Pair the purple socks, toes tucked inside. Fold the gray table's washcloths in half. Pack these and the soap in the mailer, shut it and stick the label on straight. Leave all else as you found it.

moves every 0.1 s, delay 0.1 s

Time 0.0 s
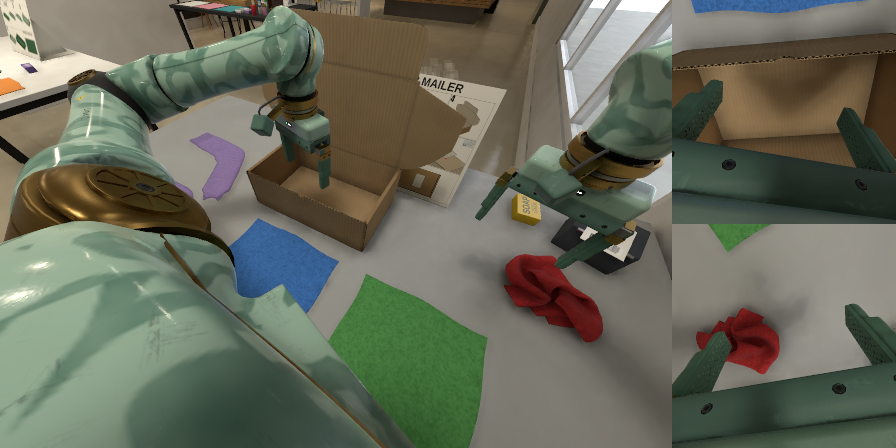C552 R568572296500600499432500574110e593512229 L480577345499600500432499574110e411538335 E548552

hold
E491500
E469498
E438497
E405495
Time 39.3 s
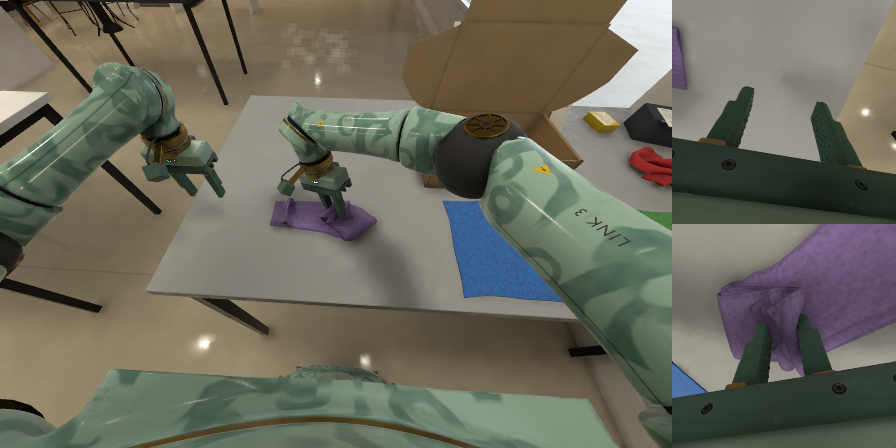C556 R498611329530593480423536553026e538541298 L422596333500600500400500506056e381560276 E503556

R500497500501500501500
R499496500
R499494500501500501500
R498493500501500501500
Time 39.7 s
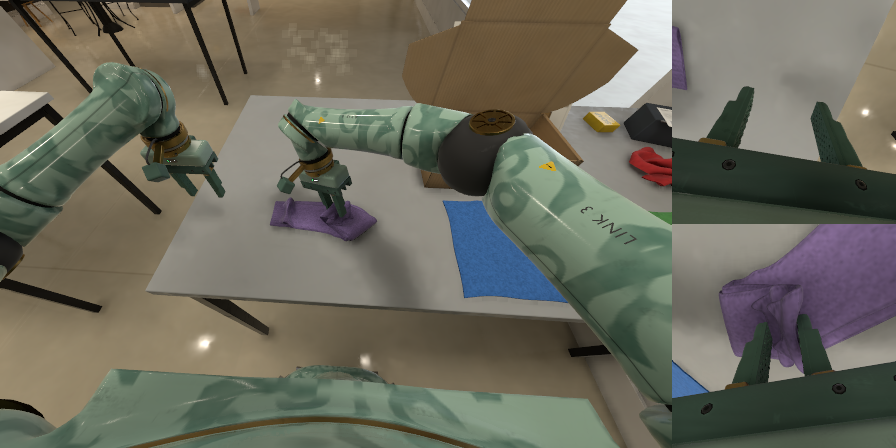C556 R498610329529594481423534553026e539540298 L422596333500600500400500506056e381560276 E503556

R499492501501500502500
R498491501501500502500
R498490501501500501500
R497489501501500501500
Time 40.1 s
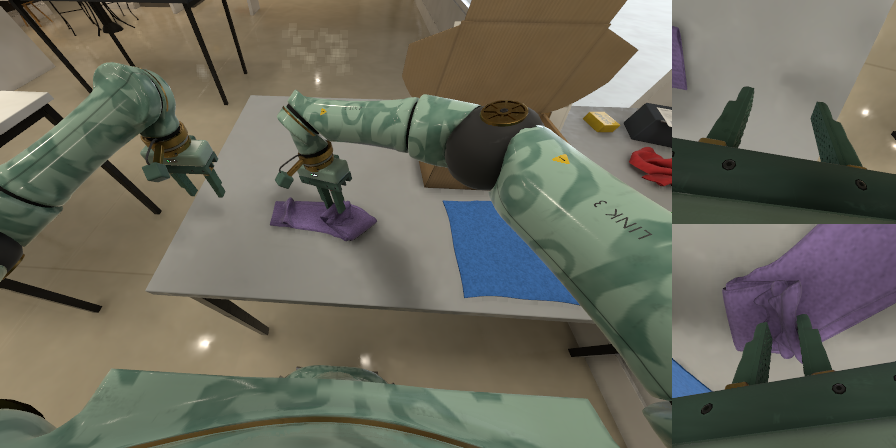C556 R497606329526595482422532554026e540538299 L422596333500600500400500506056e381560276 E503556

R497488502501500502500
R497488502
R499492500
hold
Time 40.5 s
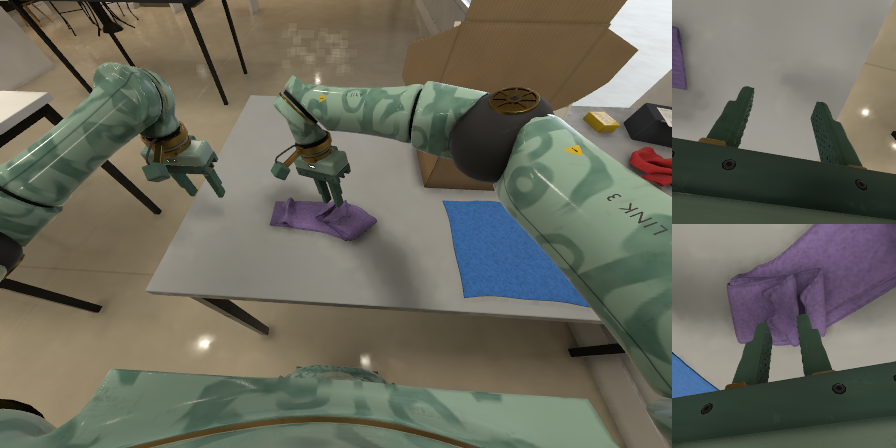C556 R495601330525596483421530554026e541535299 L422596333500600500400500506056e381560276 E503556

R500499500
hold
hold
R509492499503499504505 L506501499
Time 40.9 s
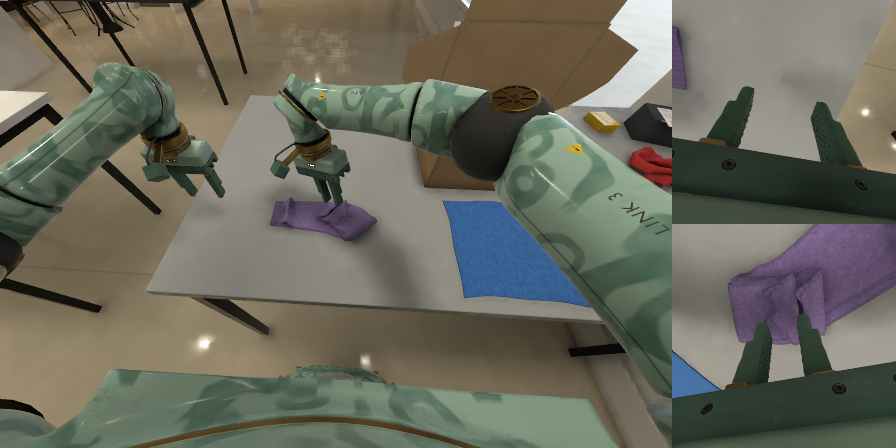C556 R495601330525595483421530554026e541534299 L422596333500600500400500506056e381560276 E503556

R519485498506498509511 L513502499
R527481498508498512500 L521502499
R531480498509497513505 L524504499
R536483498508496512500 L528506499
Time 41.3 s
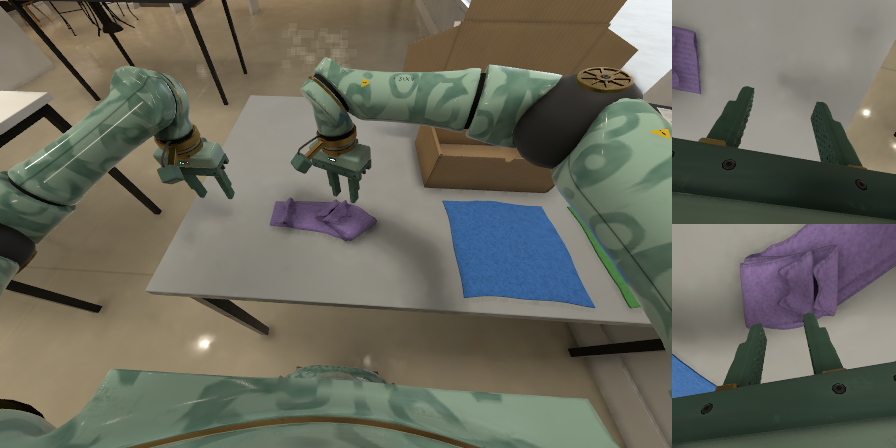C556 R504595330512599493417513554042e558531301 L428597333500600500400500506056e383560278 E503556

R540487498505496510503 L532507499e518509514
R544491498502495505500 L536508498e521510514
R545494499501494501503 L538509498e523509514
R543495500500494500500 L538509498e524508514
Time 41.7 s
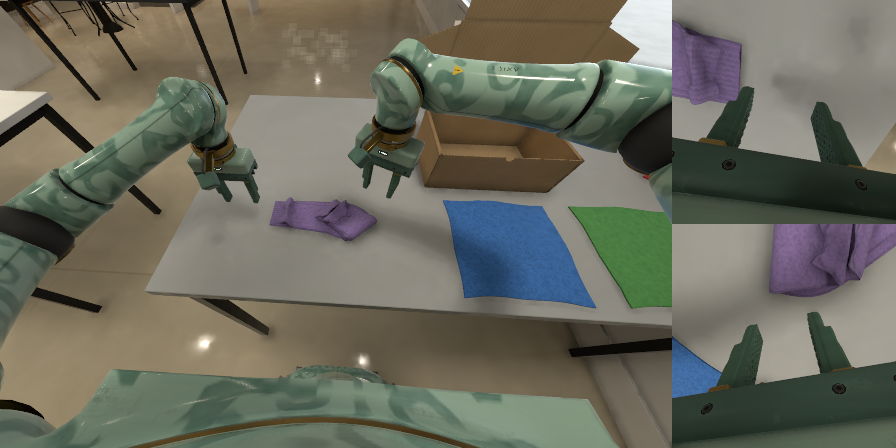C556 R522590329500600501412499548048e584530296 L443601332500600500400500506056e390563284 E503556

R541497500499495500500 L538510497e525509513
R537498501499495499500 L534509498e524508510
R530499502500496499500 L528508498e520507508
R517499501 L516505498e512504504
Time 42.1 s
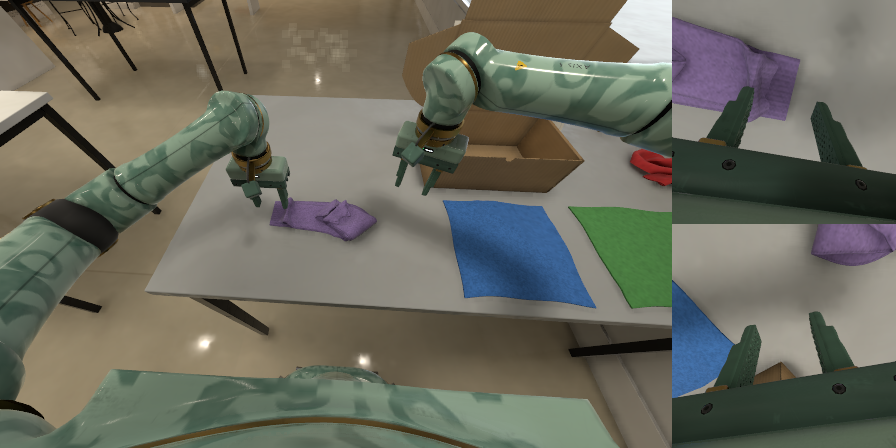C556 R539589330499600501409499541048e598528289 L459605332500600500400500506056e401567290 E503556

R505499500500500499503 Le504502501
R500499499
R499500499500500500500
hold
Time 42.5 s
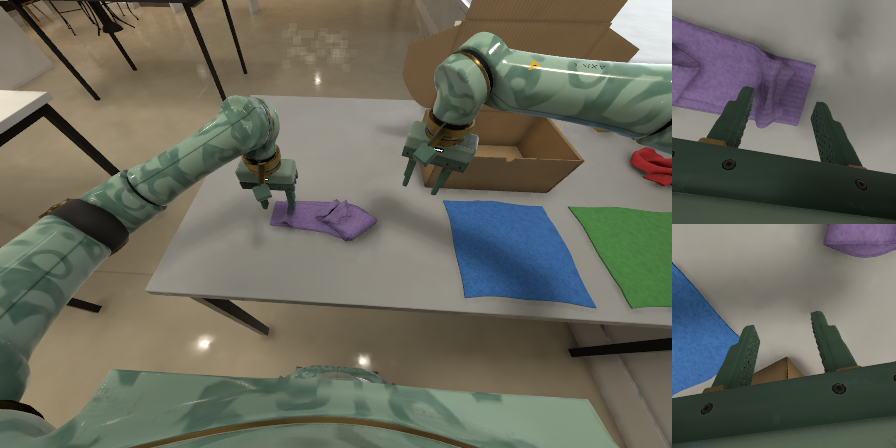C556 R542588330500600501408500540051e601528288 L461606331500600500400500506056e404568291 E503556

hold
hold
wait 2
L500506501500500500497
L501512502500500499500
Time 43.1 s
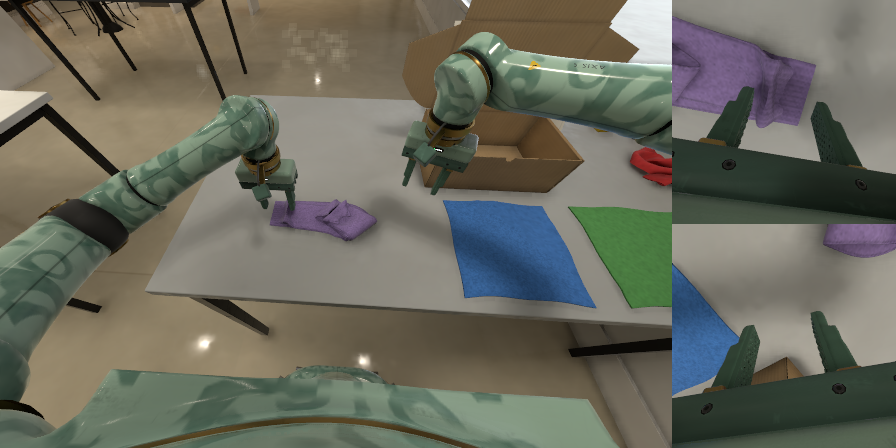C556 R542589330500600501408500540051e601528288 L461606331500600500400500506056e404568291 E503556

L501515502500500498500
L501514502500500498500
L501508501
L500502500501500499500
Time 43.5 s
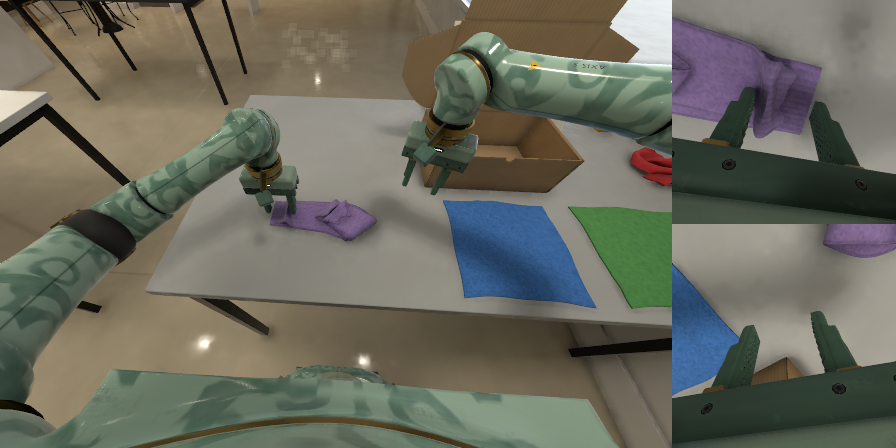C556 R542589330500600501408500540051e601528288 L462612333502600499400502506053e405572289 E503556

L500499499
hold
hold
L500503500
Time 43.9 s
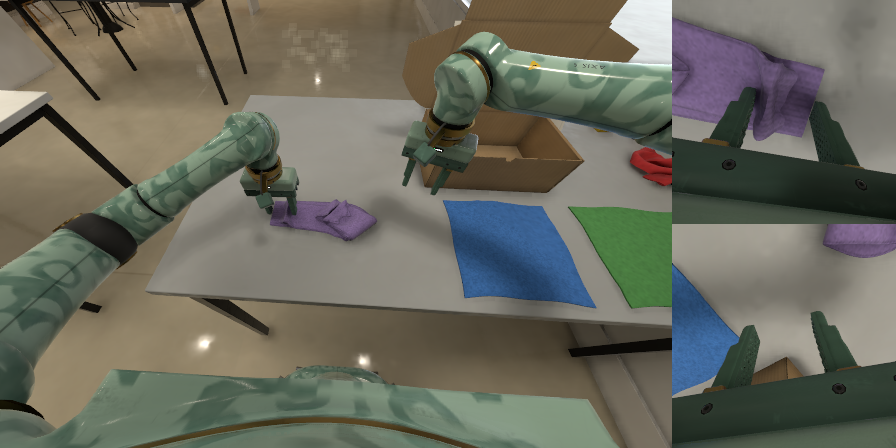C556 R542588330500600501408500540051e601528288 L462613333503600500400503506053e405573288 E503556

L500507500
L500507499
L500504499
L500502500
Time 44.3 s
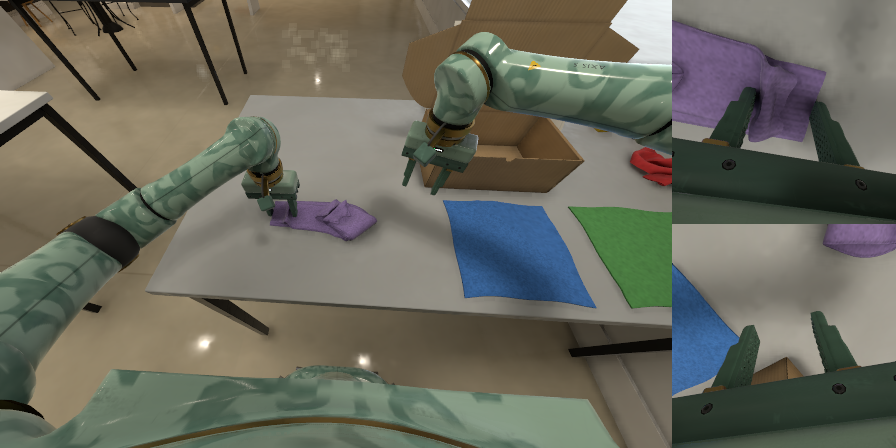C556 R542589330500600501408500540051e601528288 L462615333503600500400503506053e406574287 E503556

hold
L500502499
hold
hold
L500502499500500500494
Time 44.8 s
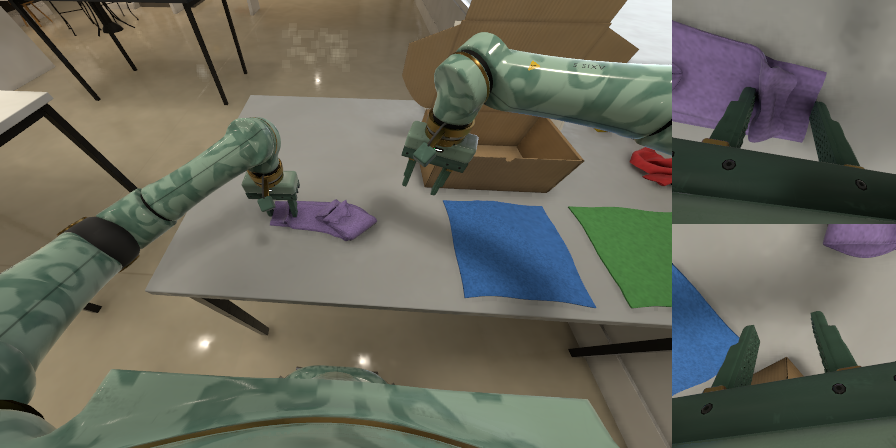C556 R542589330500600501408499540051e601528288 L462615333503600500400503506053e406575287 E503556

L501502499
L501502499499500500494
L502502499
L502502500500500500495
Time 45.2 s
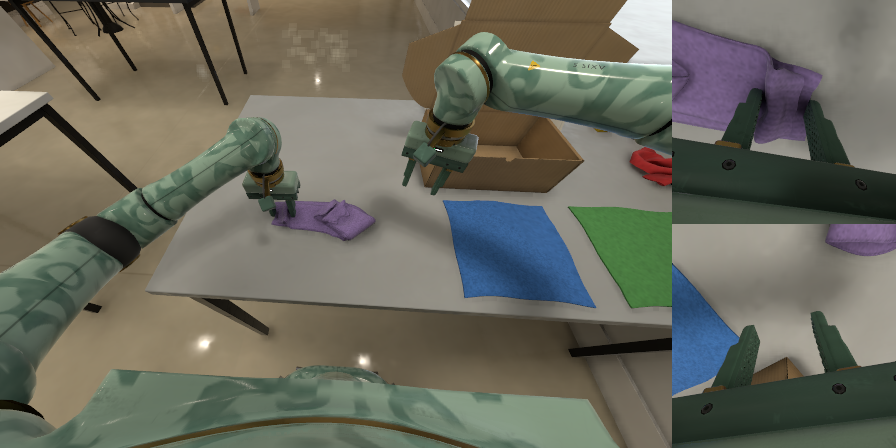C556 R542589330500600501408499540051e601528288 L462615333503600500400503506041e406574288 E503556

L502502500
L502502499500500500495
L502502499
L502502499500500500492
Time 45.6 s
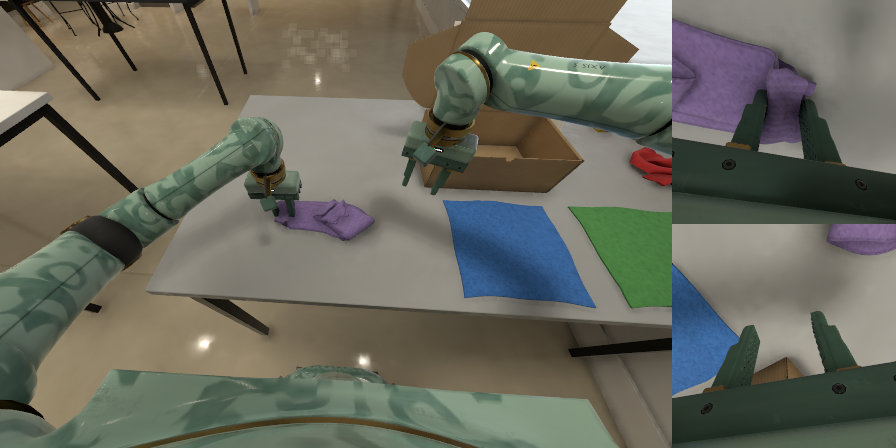C556 R542589330500600501408499540051e601528288 L463615333503600500400503506031e407574288 E503556

L502502499
L502502499500500500496
L503502499
L502502499500500500495
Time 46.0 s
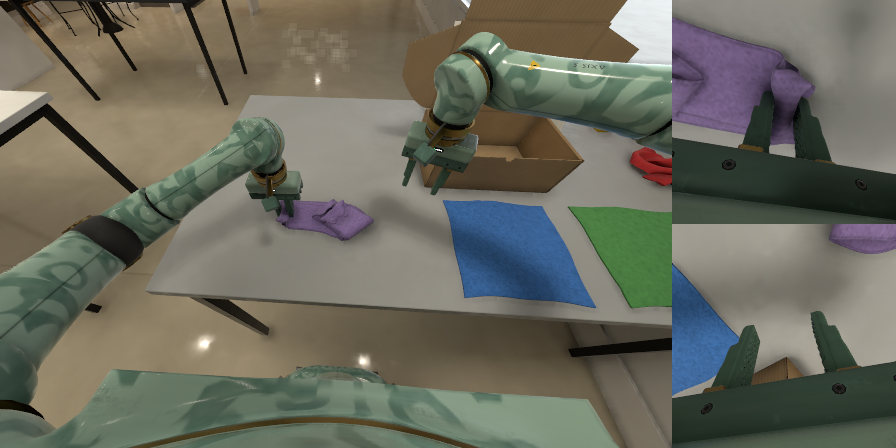C556 R542589330500600501408499540051e601528288 L464615333503600500400503506019e407575288 E503556

L502503499
L502502499500501500495
L502502499
L502503499500500501496
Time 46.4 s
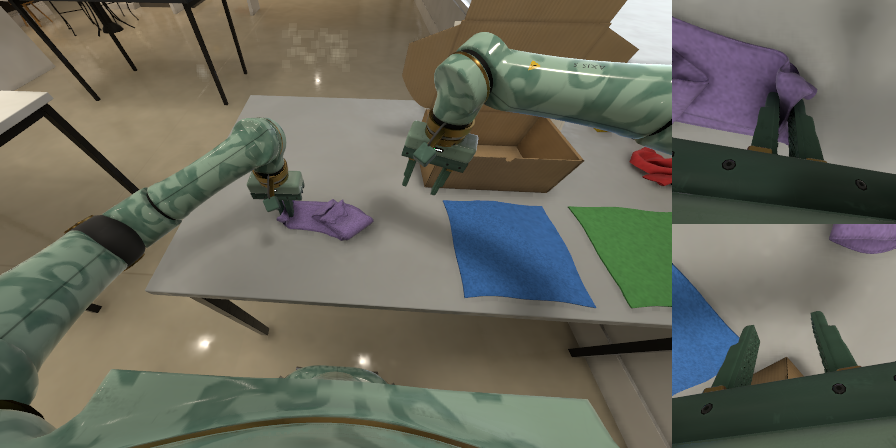C556 R542589330500600501408499540051e601528288 L465615333504600501400504507010e407575288 E503556

L502502499
L502502499499500500500
L503503499
hold
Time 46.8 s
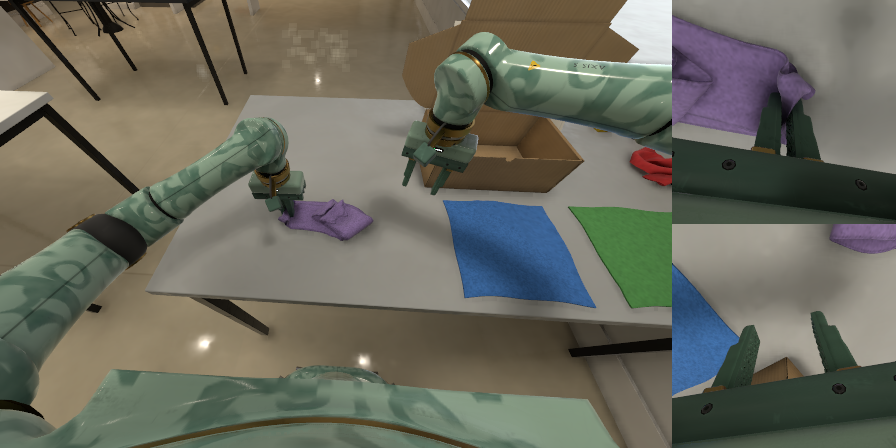C556 R542589330500600501408500540051e601528288 L465615333503600500400503506007e408574289 E503556

L501502499
hold
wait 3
L500499500
L501496499500500501500
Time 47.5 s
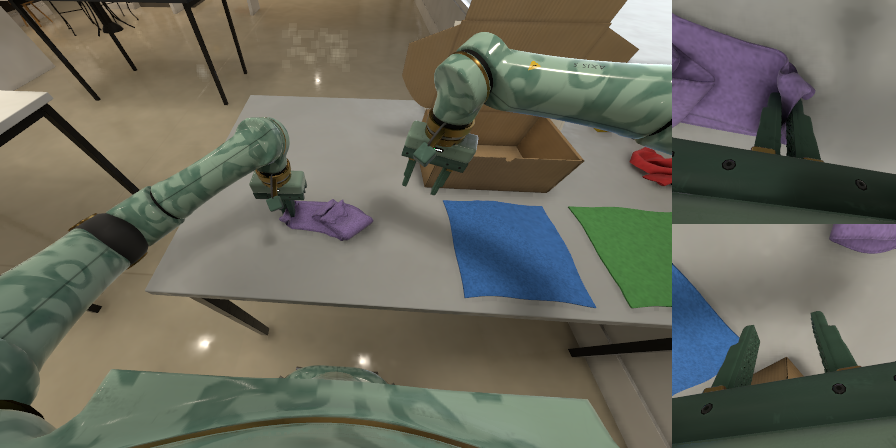C556 R542588330500600501408499540051e601528288 L466615333503600500400503506007e409574289 E503556

L501493499
L502488499500500502500
L503485499500500503500
L506483499500500503500
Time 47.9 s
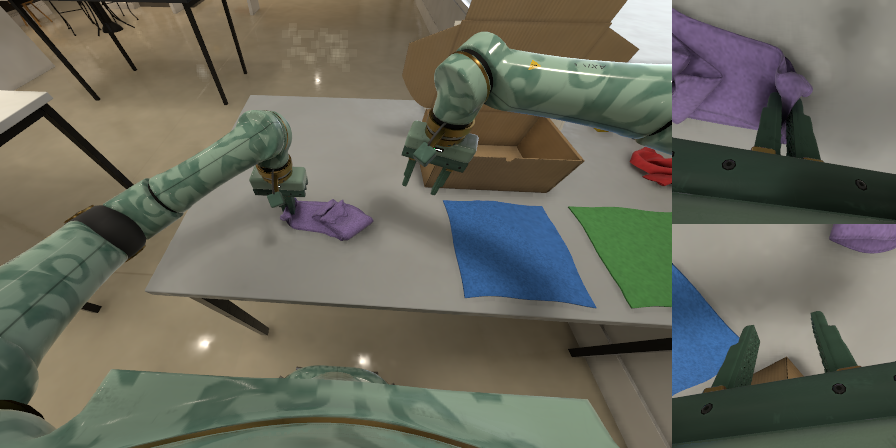C556 R542588330500600501408500540051e601528288 L467611332501600500400501506007e409572291 E503556

L508483498500500503500
L510483498500500504500
L513484498500500504500
L514486499500500504500
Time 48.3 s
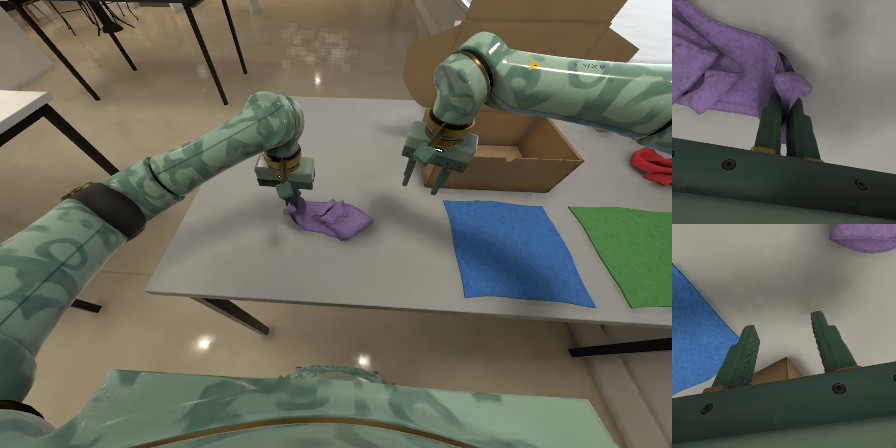C556 R542588330500600501408500540051e601528288 L471604332495600500400495506007e411565296 E503556

L515488498500500505500
L515489498501500506500e519487510
L516491497501500506500
L516493497500500506500
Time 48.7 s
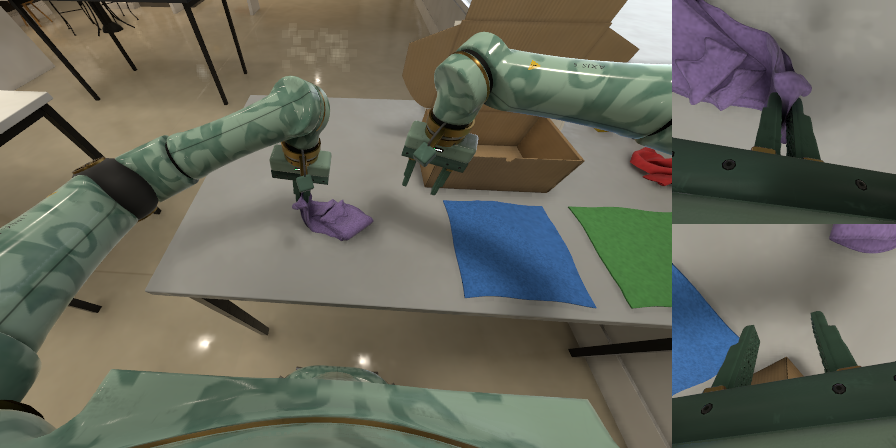C556 R542589330500600501408500540051e601528288 L477599331488599501401488506007e419558300 E503556

L515494497500500505500
L513496497500500504500
L510497497501500503500
L506498498501500502500
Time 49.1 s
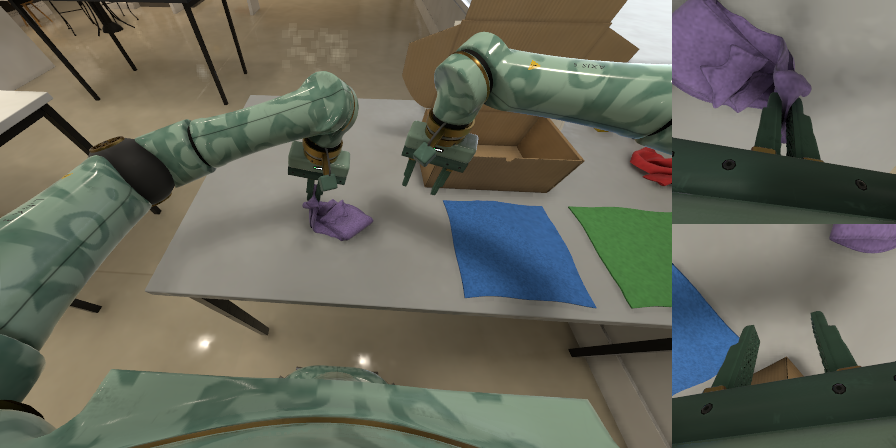C556 R542589330500600501408500540051e601528288 L483597330480598501402480506007e427552304 E503556

hold
hold
hold
R501499499
R505499498500501500500 L503499499500500501500
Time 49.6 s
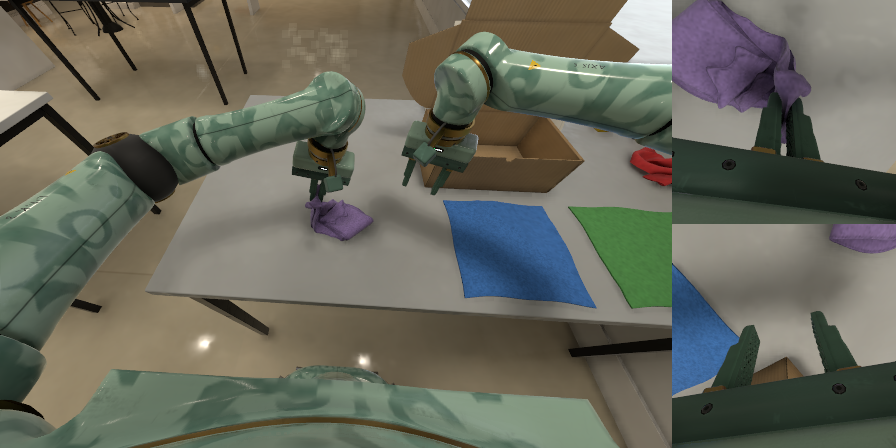C556 R542588330500600501408500540051e601528288 L484597330479598502402479506007e429551304 E503556

R510499497500503500497 L506499499
R514500496500505500500 L508500499500500502500
R515500496499505500500 L509500499500500503500
R517499495499505500500 L510499499500500503500
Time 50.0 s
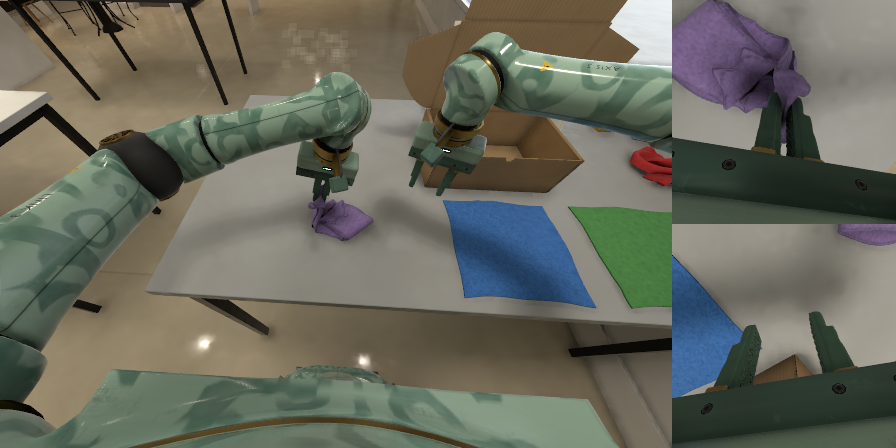C556 R546588329500600501410499544048e604528285 L487597330477597501403477506007e432550305 E503556

R518499494500506500496 L511500498500501503500
R520499494500507499500 L512501498500502504500
R521499494500507499500 L513502498501502504500
R521500494500507500500 L514504497502502505500e520494500
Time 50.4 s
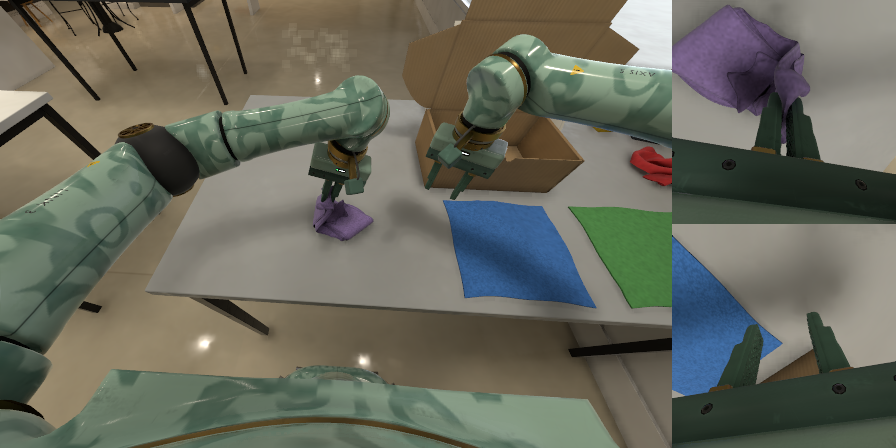C556 R554588327500600500415500552044e609528281 L491597330472596501404472507007e439548305 E503556

R521500494500508500497 L514507496502503506500e523493499
R521499494500508500500 L514509497501504506500e523497497
R521499494500508500500 L513510497501504505500
R520500494499507500500 L511510497501503504500
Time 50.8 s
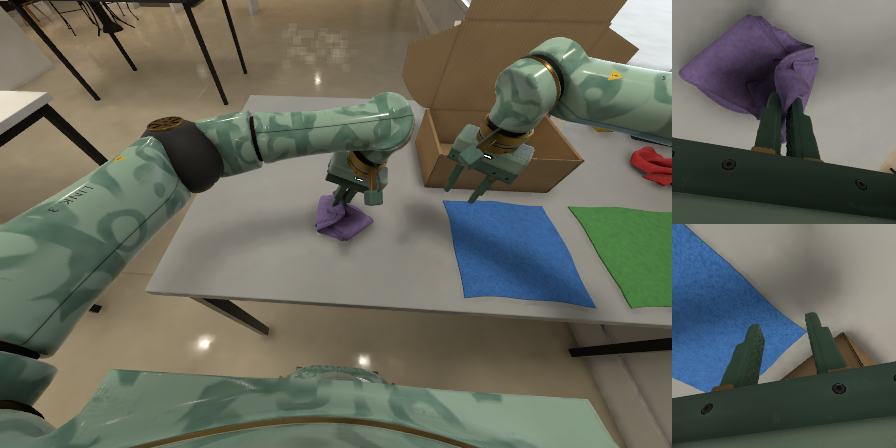C556 R563588325500600500421500562041e616528275 L498600329464593505407464511007e449546305 E503556

R519500493499507500496 L509509497501502503500
R517500493500507500500 L507509497500502503500
R515499494500507500500 L506509498500502503500
R513499495500506499500 L505508498500501502500
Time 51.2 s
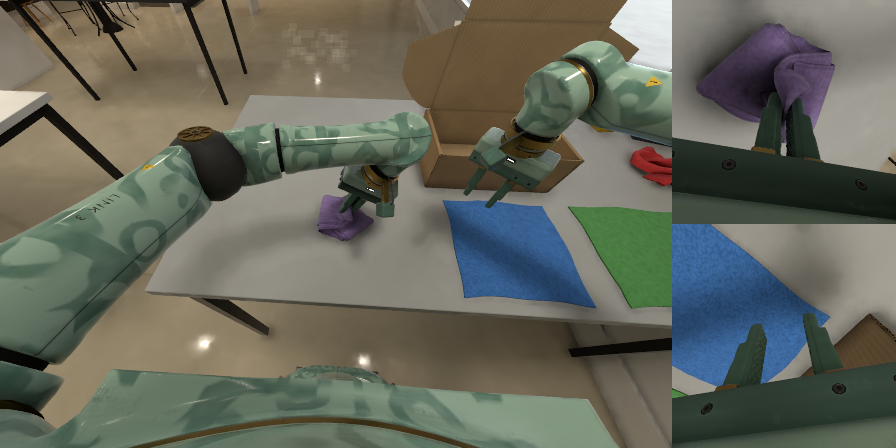C556 R572588322500600500429500570037e621529269 L502605328459591507410459514007e456548303 E503556

R511499496500504499500 L504507498500501501500
R506500498500502500500 L501504499
R502500499 L500501499
hold
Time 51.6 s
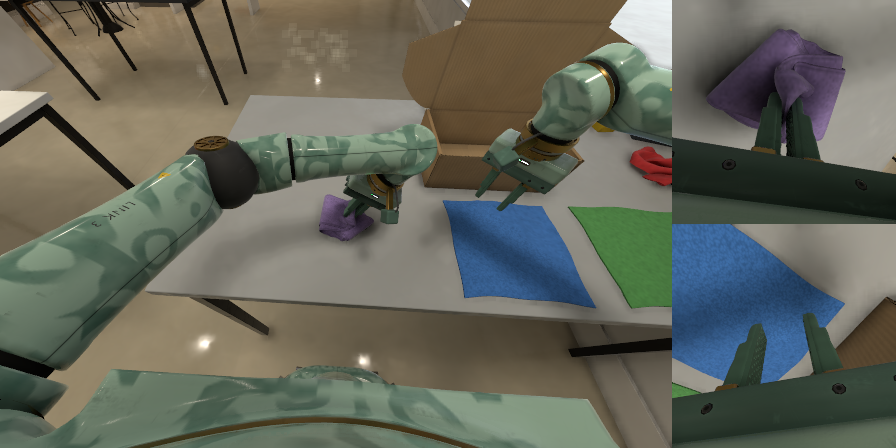C556 R576588321500600500434500575037e623529265 L504608327457590507411457515007e459550302 E503556

hold
L505501499499500495523
L511503498498500490529
L514502498498500488500
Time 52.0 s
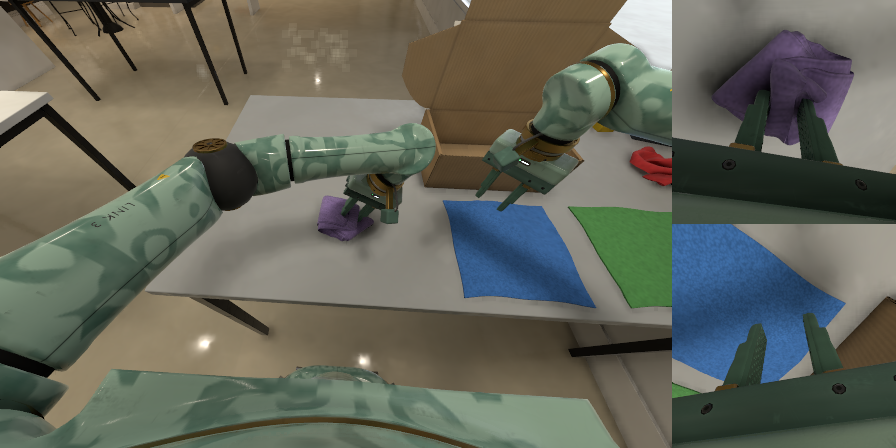C556 R576588320500600500434500575037e623529265 L505609327462592506409462516036e458551302 E503556

L515501497498500487500
L517500497498500488500
L518499497499500490500e501510497
L516496497499501492500e502508497
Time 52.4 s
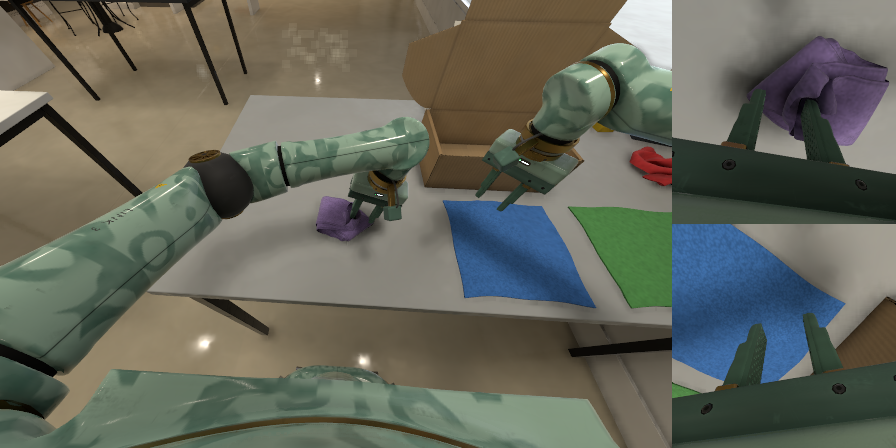C556 R576588320500600500434500575037e623529265 L513609326479598503404479517036e456555301 E503556

L513494497499502493500
L510489498499504494500
L507485498498506495500
L504482498498507496500
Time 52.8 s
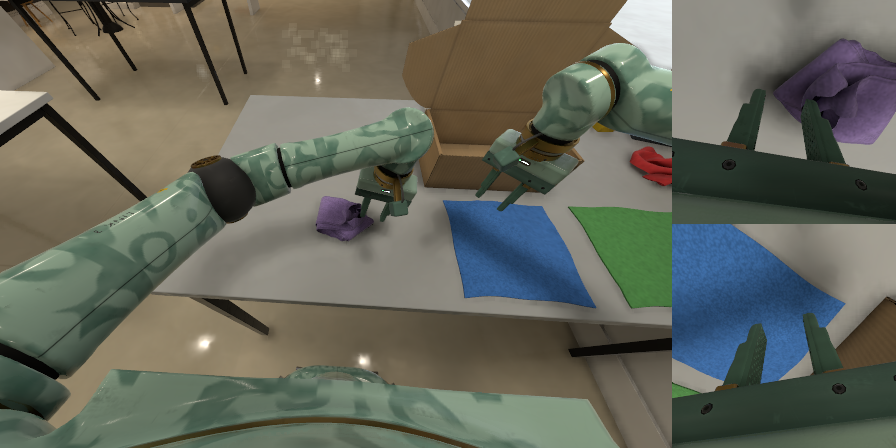C556 R576588320500600500433500575037e623529265 L518606325489599502403489522036e456557300 E503556

L502481499499507497500
L501482499499508498500
L500483498499509498500
L499484497500509498500
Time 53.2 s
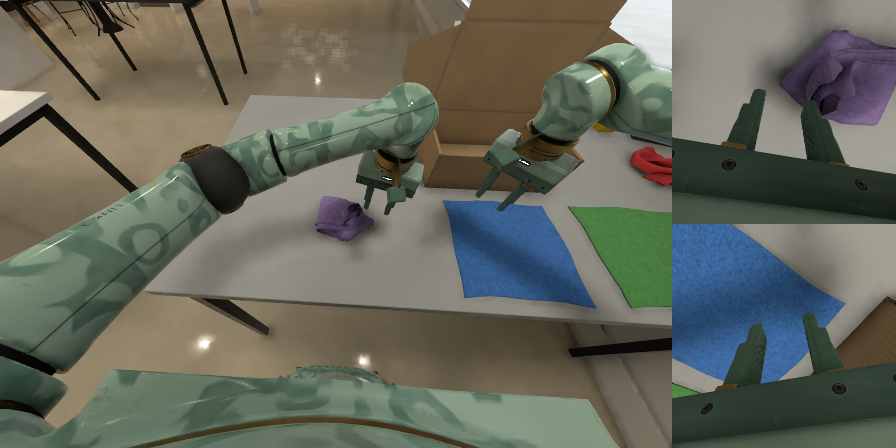C556 R576588320500600500434500575037e623529265 L519598325494600501406494533036e455554302 E503556

L499484497500509498500
L498484497499509499500
L497485496499508499500
L497485496499508498500
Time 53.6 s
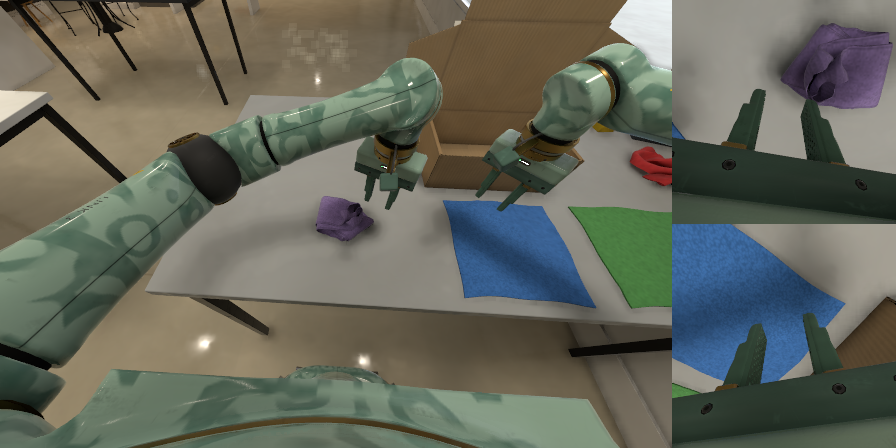C556 R576588320500600500434500575037e623529265 L518591324497600501411497546036e453550303 E503556

L496485496499508498500e495496502
L495486496499508499500e495497502
L496488496500507499500
L498493498
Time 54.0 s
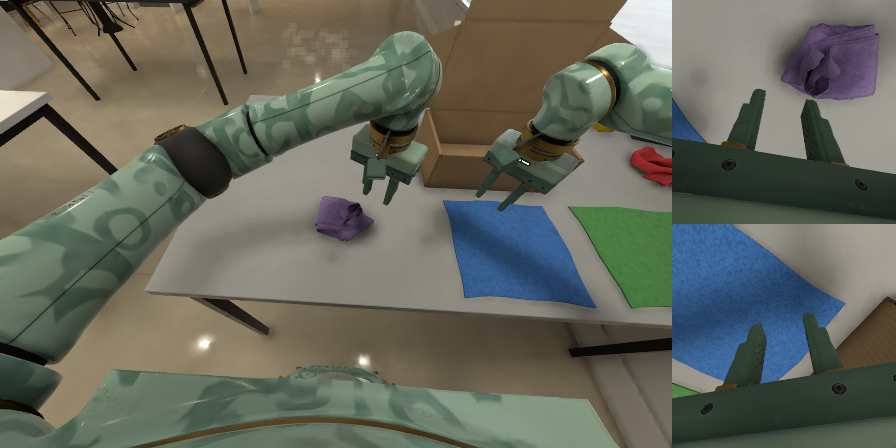C556 R576588320500600500434500575037e623529265 L517584322499600500417500556036e450548304 E503556

L499497499500501500500
hold
hold
L494502501500504500500
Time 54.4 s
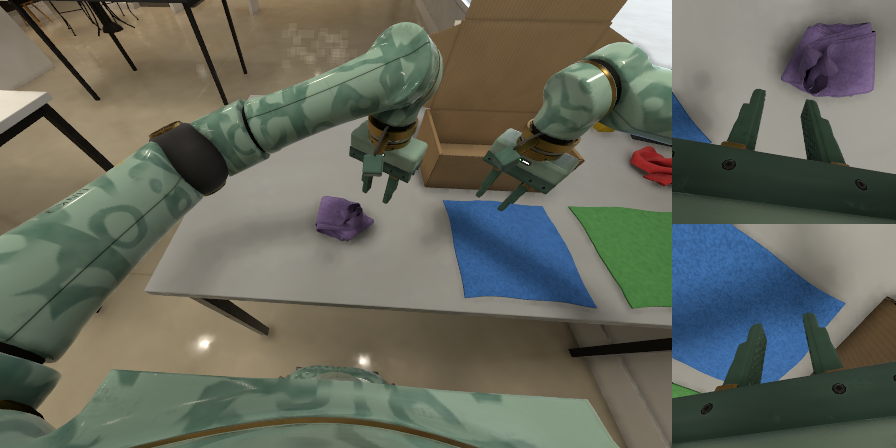C556 R576588320500600500434500575037e623529265 L516583322500600500419500558036e449547304 E503556

L488504503500508500496
L485505504500511500500
L484506504500513500496
L483507504500514500500
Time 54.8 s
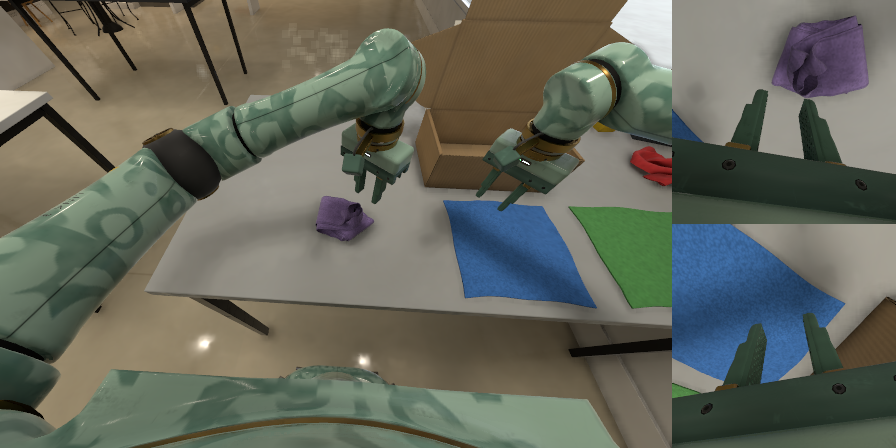C556 R576588320500600500434500575037e623529265 L511585323500600500427500569030e445549304 E503556

L482508504500515500497
L481510505500516500500
L481511505500516501497e485509497
L482511505500517501500e485507498
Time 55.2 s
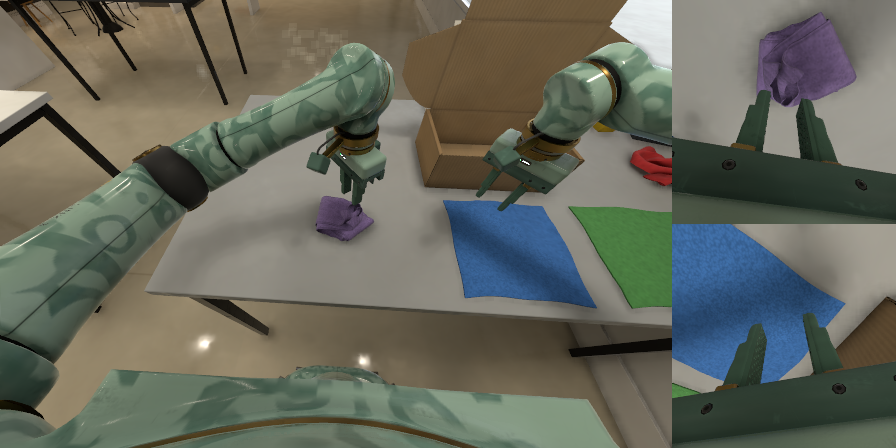C556 R576588320500600500433500575037e623529265 L503589325500600500446500584024e439555304 E503556

L483511505500518500500e485506498
L483513505500518500500e486510496
L483513505500518500500
L484514505500517500500
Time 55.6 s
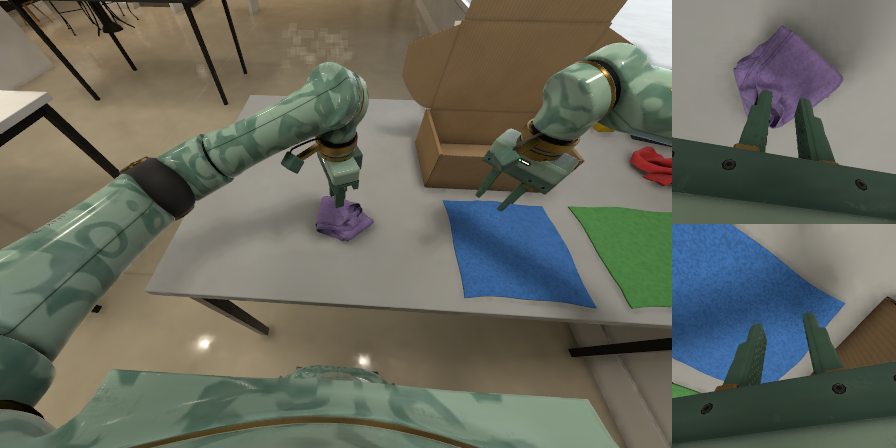C556 R576588320500600500434500575037e623529265 L495595328500600500471500596024e432559302 E503556

L486514505500517500500
L489514504500516500500e492509495
L493515502501515500500e494508496
L498515501501512500500e500512495
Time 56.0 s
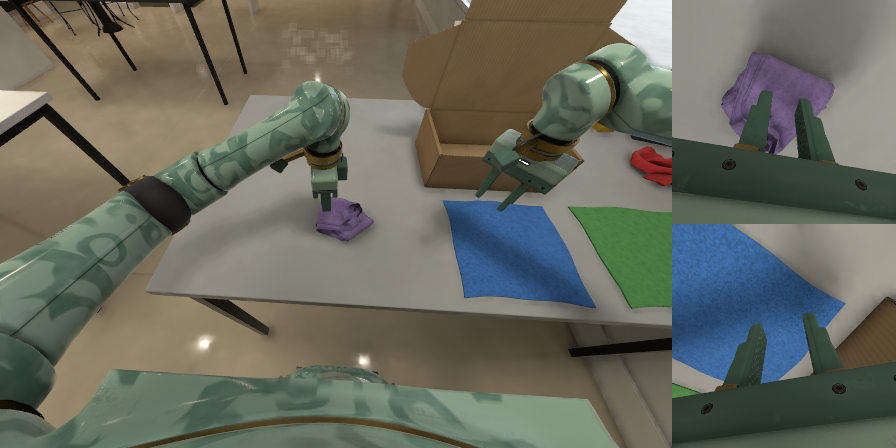C556 R576588320500600500434500575037e623529265 L490602330500600499496501600024e428565299 E503556

L503515499500508500500e506514494
L510514498
L514512498
L509507498501500500497
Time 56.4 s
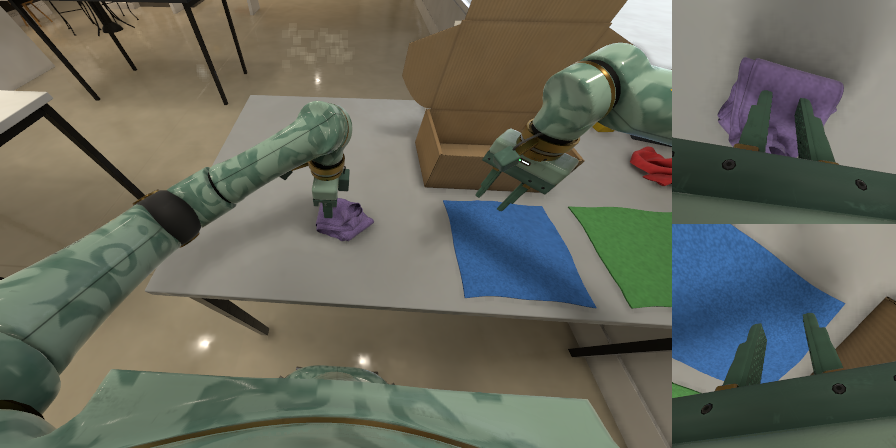C556 R576588320500600500434500575037e623529265 L493608329500600499506501600024e430570297 E503556

L503502499
hold
hold
hold
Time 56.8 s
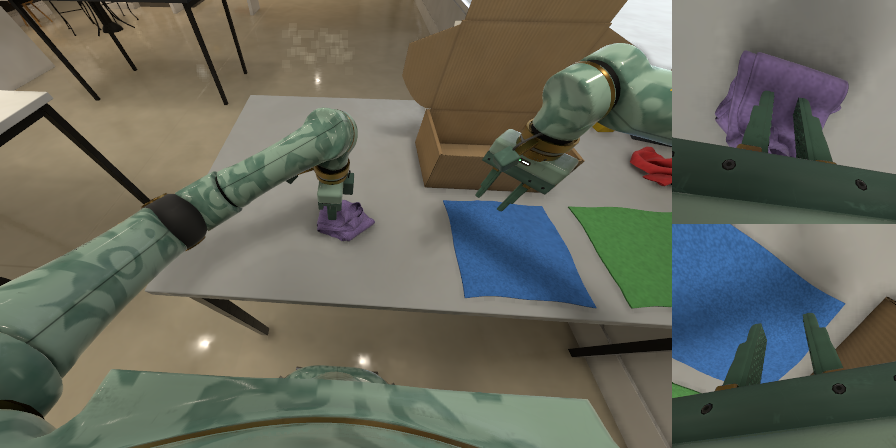C556 R576588320500600500434500575037e623529265 L494610329500600500506500600021e432572296 E503556

hold
hold
L505500499
L510500498
L512500498
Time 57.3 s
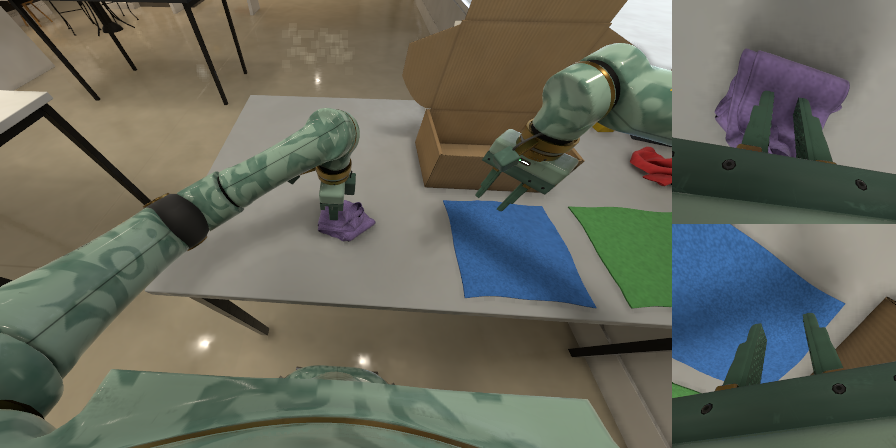C556 R576588320500600500434500575037e623529265 L496610329500600500506500600021e433572296 E503556

L512500498
L512500498
L513501497
L513501497
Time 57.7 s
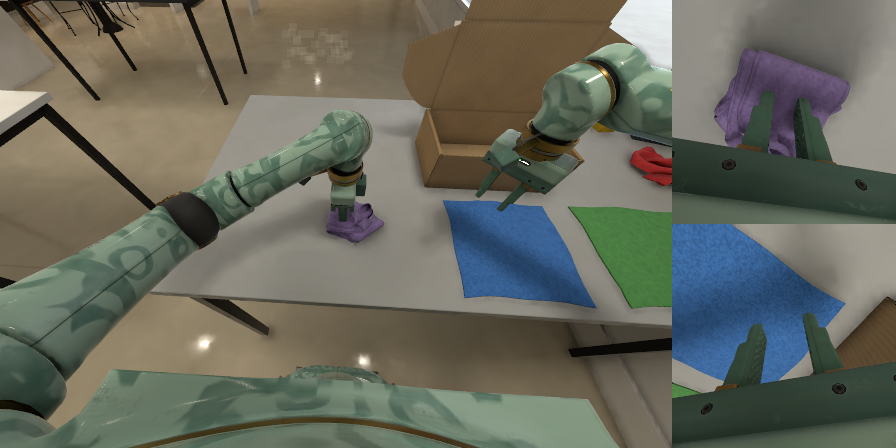C556 R576588320500600500434500575037e623529265 L501610328500600500506500600021e438571297 E503556

L514501497
L514501497
L514501496e514502497
L514500496e513503497
